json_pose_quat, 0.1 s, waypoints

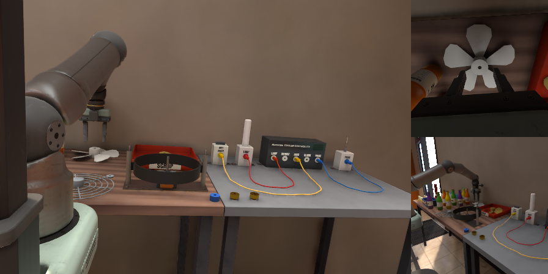R 710 23 875, 0 0 -100, 3 -100 0, 56. Base. Camera -460 -207 1130, 97 -18 -18, -17 -98 9
{"arm": {"position": [0.710, 0.023, 0.875], "rotation": [0.002, 1.000, 0.017, -0.001], "gripper": 0.056}, "base": [0.000, 0.000, 0.000]}

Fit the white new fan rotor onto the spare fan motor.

{"arm": {"position": [0.708, 0.023, 0.840]}, "base": [0.000, 0.001, 0.000]}
